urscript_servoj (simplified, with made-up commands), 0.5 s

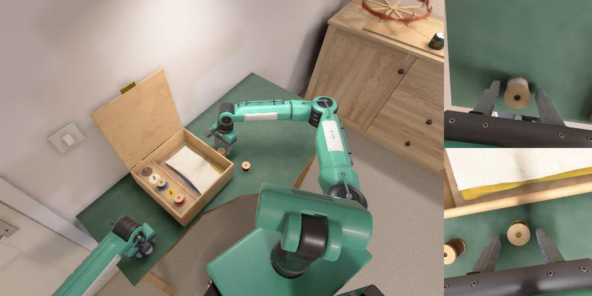R joints 85 43 -91 98 94 -80 -51, 598 -185 54, -5 17 -98, 97 25 -1, 58. L joints 82 70 -96 133 -102 82 -101, 404 295 26, 0 0 -100, 25 -97 1, 57. Torso joints 534. Base. Camera 29 182 1019, 48 -31 -82, -57 -82 -2
right: servoj([1.4860, 0.7537, -1.5915, 1.7018, 1.6383, -1.3928, -0.8840])
right: rq_move(121)
left: servoj([1.4245, 1.2174, -1.6676, 2.3298, -1.7748, 1.4304, -1.7645])
left: rq_move(122)
set_torso([0.534])
set_base([0.000, 0.000, 0.0000])

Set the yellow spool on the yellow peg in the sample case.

right: servoj([1.4712, 0.7415, -1.6292, 1.6962, 1.6204, -1.3452, -0.8798])
left: servoj([1.4299, 1.2183, -1.6637, 2.3320, -1.7673, 1.4359, -1.7644])
set_torso([0.531])
set_base([0.000, 0.000, 0.0002])
